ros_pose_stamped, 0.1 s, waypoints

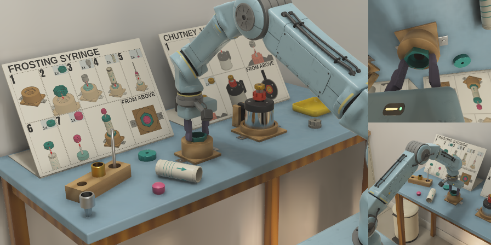R 700 -36 64, 1 0 -100, -1 100 0, 45. Base. Camera -460 888 644, 74 -58 -34, -62 -78 -3
pose: {position: {x: 0.6998, y: -0.0360, z: 0.0637}, orientation: {x: -0.004, y: 1.000, z: 0.001, w: 0.004}}
gripper: {position: 0.0446}
base: {forward: 0.0000, left: 0.0000, turn_left: 0.000}

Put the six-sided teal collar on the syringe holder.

pose: {position: {x: 0.6990, y: -0.0359, z: 0.0657}, orientation: {x: -0.010, y: 1.000, z: 0.001, w: 0.003}}
gripper: {position: 0.0558}
base: {forward: -0.0001, left: 0.0000, turn_left: 0.000}
